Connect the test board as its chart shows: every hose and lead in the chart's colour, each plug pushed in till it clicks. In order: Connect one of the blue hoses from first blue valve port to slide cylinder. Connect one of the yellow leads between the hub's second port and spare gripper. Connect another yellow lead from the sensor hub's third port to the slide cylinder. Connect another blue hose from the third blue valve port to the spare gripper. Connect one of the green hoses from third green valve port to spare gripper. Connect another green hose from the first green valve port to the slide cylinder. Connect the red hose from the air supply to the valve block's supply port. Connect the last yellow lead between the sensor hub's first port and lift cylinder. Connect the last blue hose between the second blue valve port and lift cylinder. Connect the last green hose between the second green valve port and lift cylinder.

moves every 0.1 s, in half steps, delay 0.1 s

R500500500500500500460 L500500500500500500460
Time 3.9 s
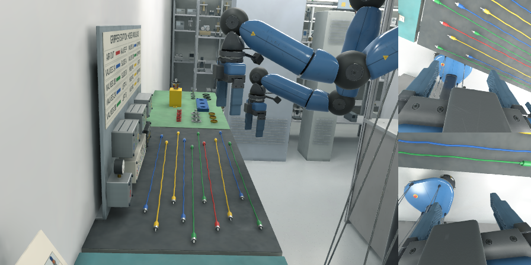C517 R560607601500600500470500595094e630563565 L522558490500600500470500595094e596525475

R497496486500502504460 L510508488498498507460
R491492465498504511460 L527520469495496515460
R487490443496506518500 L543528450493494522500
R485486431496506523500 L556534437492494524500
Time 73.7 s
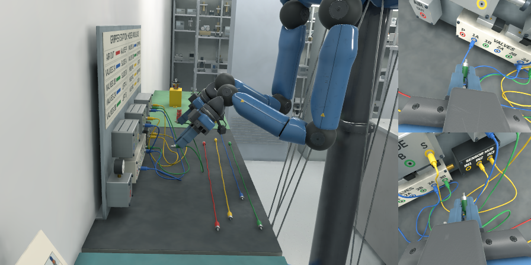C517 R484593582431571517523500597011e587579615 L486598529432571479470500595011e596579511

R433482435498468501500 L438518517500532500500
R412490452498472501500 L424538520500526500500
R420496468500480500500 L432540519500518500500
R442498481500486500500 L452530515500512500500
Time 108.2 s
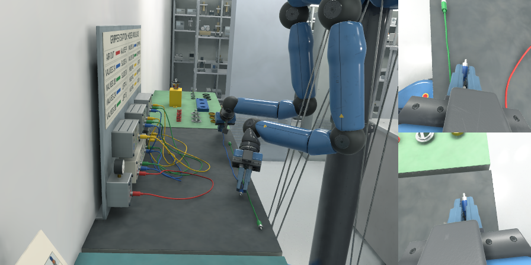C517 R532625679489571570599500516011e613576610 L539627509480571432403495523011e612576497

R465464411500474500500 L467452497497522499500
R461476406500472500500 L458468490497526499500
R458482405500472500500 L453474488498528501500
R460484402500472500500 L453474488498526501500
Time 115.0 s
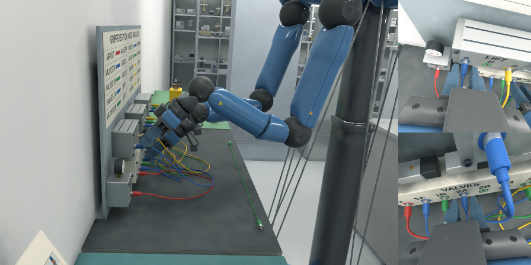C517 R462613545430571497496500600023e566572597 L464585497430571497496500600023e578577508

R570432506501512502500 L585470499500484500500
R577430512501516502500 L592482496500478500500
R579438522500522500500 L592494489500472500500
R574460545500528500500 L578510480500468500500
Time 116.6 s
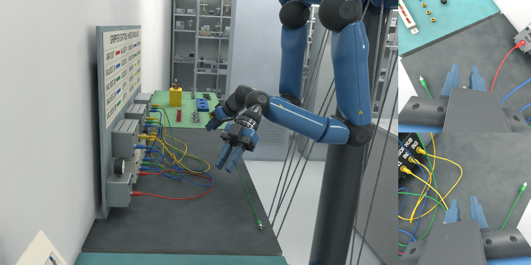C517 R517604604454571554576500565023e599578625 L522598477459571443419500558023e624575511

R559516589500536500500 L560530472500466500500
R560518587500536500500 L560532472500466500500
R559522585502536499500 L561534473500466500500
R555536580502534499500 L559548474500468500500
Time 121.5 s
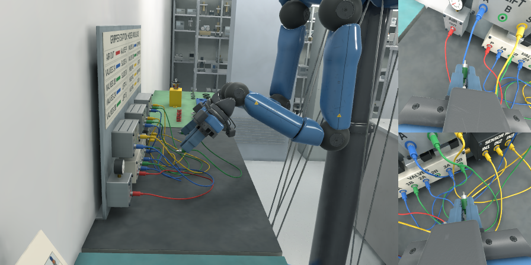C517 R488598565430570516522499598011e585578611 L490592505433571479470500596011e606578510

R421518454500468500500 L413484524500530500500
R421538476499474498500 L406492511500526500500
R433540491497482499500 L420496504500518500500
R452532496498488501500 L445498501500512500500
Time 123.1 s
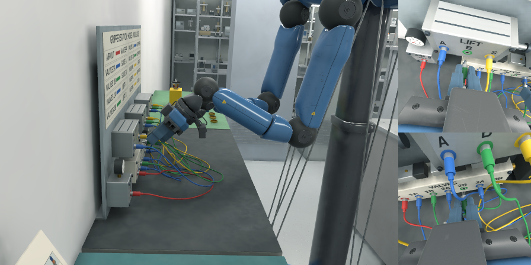C517 R466607556429570497496500600011e572575604 L465589509429571496495500600011e581577511

hold
R493518498 L498498501502502499500
R486538497 L496498501
R484546497500498500500 L494498500
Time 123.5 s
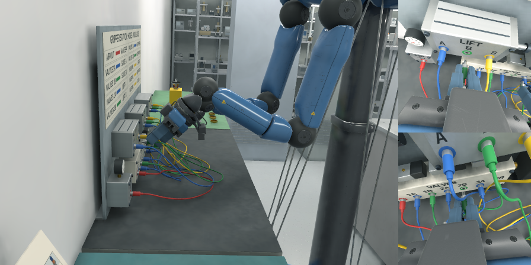C517 R465610556429570497496500600011e572575604 L465589509430571498496500600011e581577511

R483544500 L492498501
R485530499 L492498501
R487516499 L491498499
R487506500 L491500499
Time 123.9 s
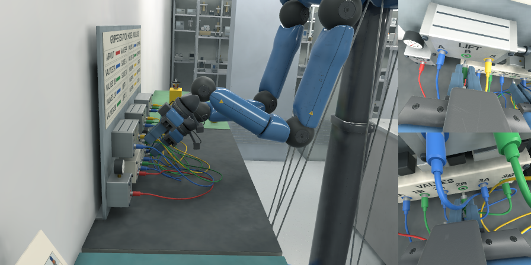C517 R461618555429570497496500600011e569575603 L463589509430571498496500600011e579577511

R487500500 L489500500
R485500499 L485498499
R482498498 L480498499
R476498498 L476500498
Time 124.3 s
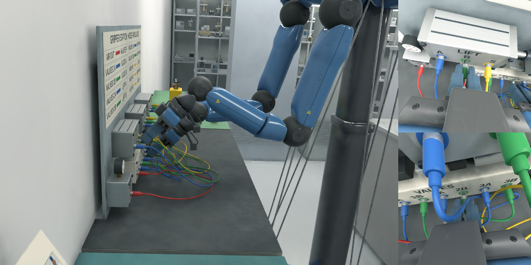C517 R459618555429571497496500600011e567574602 L460589509430571498496500600011e576577511

R468498499500500500500 L471500498
R468500499 L471500498
R474500499 L476500498
R482500498 L487500499
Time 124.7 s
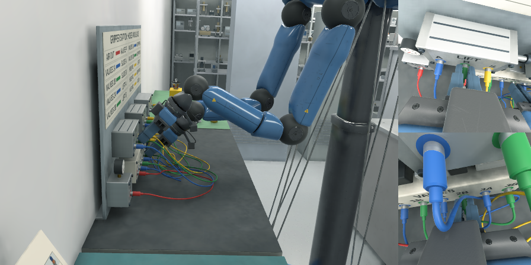C517 R457618555431572497495500600011e564572600 L459589509431572498496499600011e573575510

R489500500 L494500500
L496500500
R489500500
hold
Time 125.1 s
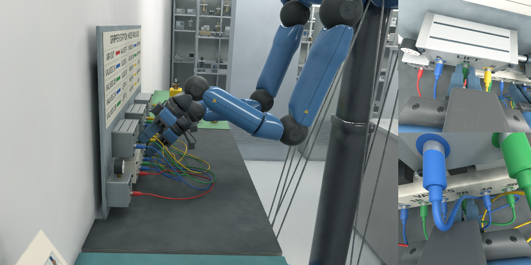C517 R457618555430572497495500600011e565573601 L459589509430571498496500600011e574576510

hold
R489500500501500502515 L494500500499500503515
R491500499 L496500500
R494500500 L498500501
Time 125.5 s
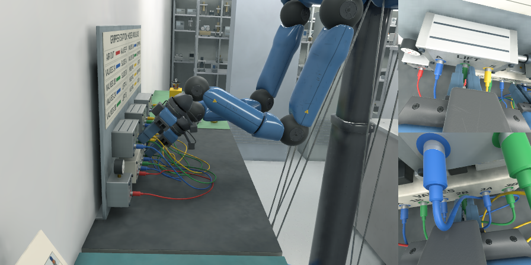C517 R457618555430571497495499600011e565573601 L459589509430571497496500600011e574576511

R496500500 L500500500500500500500
R497500499 L502500499
R506494500 L506496500
R526476501 L524480502
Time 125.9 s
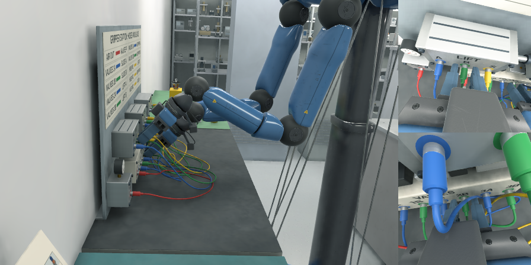C517 R456618555430571497495500600026e565573601 L458589509430571497496500600026e575576511

R546458504 L545466500
R566450512 L566466495
R581450517 L581474489
R587452521 L587482487
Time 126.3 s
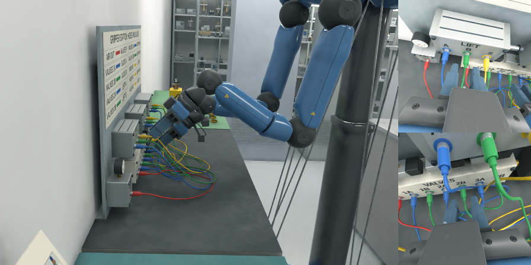C517 R468609557429571497495500600026e572576604 L470583508429571497496500600026e581577510

R587454523 L588488485
R585456522 L589492482
R582456521500502500500 L586492483
R567464520 L570492487
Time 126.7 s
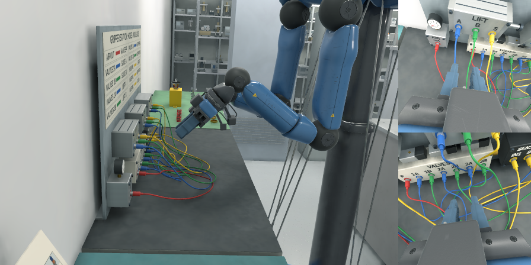C517 R487599562429571497495500600026e586578613 L490580505429571498496500600026e598579511

R548476514 L548494491
R524488508 L524498495
L506502498
hold
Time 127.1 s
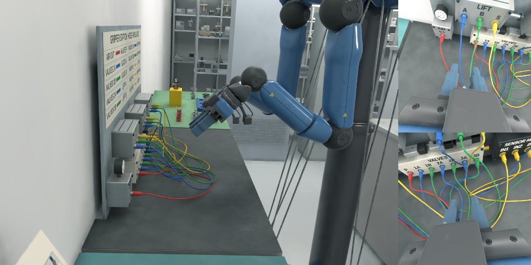C517 R496594565429571497496500600026e592579618 L499579503429571497496500600026e609578512

hold
hold
hold
hold
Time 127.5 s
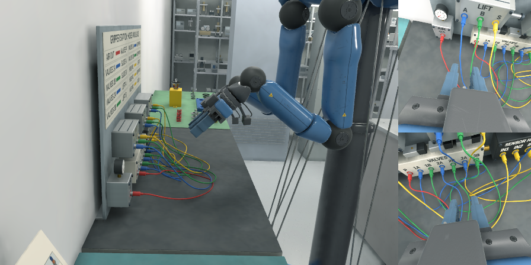C517 R496594564429571497496500600026e592579618 L498579503430571497496500600026e608578512

hold
hold
hold
hold
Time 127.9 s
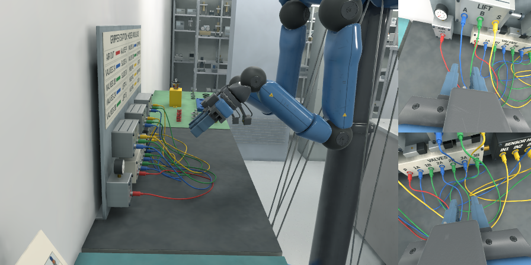C517 R496594564429571497496500600026e592579618 L499579503430571497496500600026e609578512

hold
hold
hold
hold
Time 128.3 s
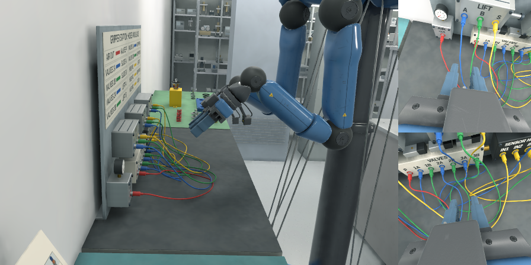C517 R496594564429571497496500600026e592579618 L499579503430571497496500600026e608578512

hold
hold
hold
hold
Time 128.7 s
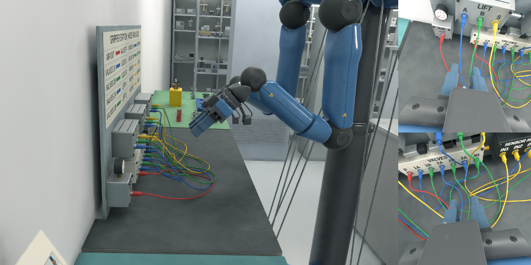C517 R496594564429571497496500600026e592579618 L499579503430571497496500600026e608578512

done
